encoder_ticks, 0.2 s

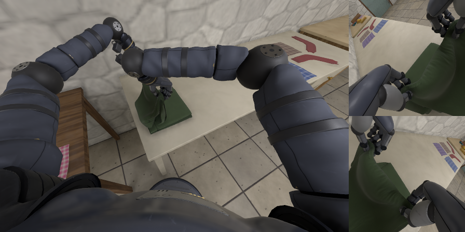R joints 98 -10 -95 81 72 -100 118, 488 133 1010, -9 5 -99, 87 -48 -11, 0, tips 21 44 122, 15 61 126, 4 56 124, -13 52 122, -27 53 109. L joints 87 40 -80 62 109 -77 -53, 640 243 1010, -4 10 -99, -29 95 11, 0, tips 17 -45 121, 24 -62 126, 4 -55 124, -13 -52 122, -27 -54 109. Torso joints 694. Base. Head 8 55. Camera 122 11 1394, 57 8 -82, 14 -99 0
3167,1937,966,2971,2867,911,3390,0,21,44,122,15,61,126,4,56,124,-13,52,122,-27,53,109,3041,2500,1133,2749,3288,1171,1442,0,17,-45,121,24,-62,126,4,-55,124,-13,-52,122,-27,-54,109,694,0,0,2048,2139,2673

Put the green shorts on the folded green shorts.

3158,1963,959,2979,2860,914,3395,0,20,69,108,20,39,117,5,49,121,-12,52,121,-27,53,109,3035,2459,1136,2709,3279,1180,1431,0,19,-70,108,19,-40,118,5,-49,120,-13,-52,122,-27,-54,109,693,0,0,2048,2138,2673
